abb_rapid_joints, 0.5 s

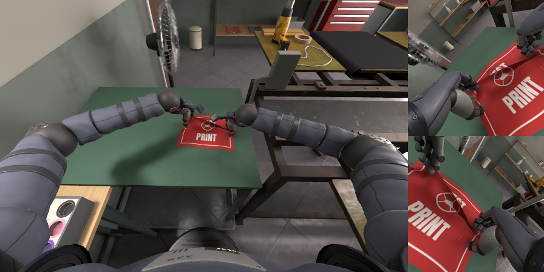R joints 64 36 -81 100 35 -71 67, 583 -119 16, 0 0 -100, 100 3 0, 33, tips 14 19 125, 21 67 126, 4 68 125, -12 68 122, -28 69 109. L joints 70 30 -81 93 44 -65 53, 608 71 50, 0 0 -100, -97 26 0, 40, tips 15 -19 125, 21 -74 126, 4 -75 125, -12 -75 122, -28 -77 110. Torso joints 691. Base. Head 0 52. Camera 124 0 556, 62 0 -79, 0 -100 0
T_ROB_R: MoveAbsJ [64.2,36.2,-80.9,99.9,34.9,-70.6,67.4], vmax, fine, tool0;
T_ROB_R: g_MoveTo 33.2;
T_ROB_R: Set_thumb [14.3,19.4,125.1];
T_ROB_R: Set_index [21.3,66.8,125.7];
T_ROB_R: Set_middle [3.9,68.4,125.4];
T_ROB_R: Set_ring [-12.2,67.8,121.6];
T_ROB_R: Set_little [-27.7,69.0,109.1];
T_ROB_L: MoveAbsJ [69.7,30.4,-80.7,93.1,44.2,-65.2,52.9], vmax, fine, tool0;
T_ROB_L: g_MoveTo 39.7;
T_ROB_L: Set_thumb [15.2,-19.5,124.6];
T_ROB_L: Set_index [20.9,-73.6,125.7];
T_ROB_L: Set_middle [3.7,-74.8,125.2];
T_ROB_L: Set_ring [-12.4,-74.6,121.8];
T_ROB_L: Set_little [-27.8,-76.6,109.6];
Set_torso [691.4];
Set_base [0.0,0.0,0.0];
Set_head [0.0,52.0];

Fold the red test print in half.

T_ROB_R: MoveAbsJ [64.0,36.2,-81.0,99.9,34.6,-70.5,67.5], vmax, fine, tool0;
T_ROB_R: g_MoveTo 18.4;
T_ROB_R: Set_thumb [15.2,23.7,124.2];
T_ROB_R: Set_index [21.3,54.4,126.1];
T_ROB_R: Set_middle [3.9,58.9,125.5];
T_ROB_R: Set_ring [-12.2,58.2,121.6];
T_ROB_R: Set_little [-27.8,59.4,109.1];
T_ROB_L: MoveAbsJ [69.7,30.4,-80.7,93.1,44.2,-65.3,52.9], vmax, fine, tool0;
T_ROB_L: g_MoveTo 40.0;
T_ROB_L: Set_thumb [15.3,-19.6,124.6];
T_ROB_L: Set_index [20.8,-73.8,125.8];
T_ROB_L: Set_middle [3.7,-74.5,125.2];
T_ROB_L: Set_ring [-12.4,-74.7,121.8];
T_ROB_L: Set_little [-27.7,-76.4,109.6];
Set_head [-0.2,52.0];
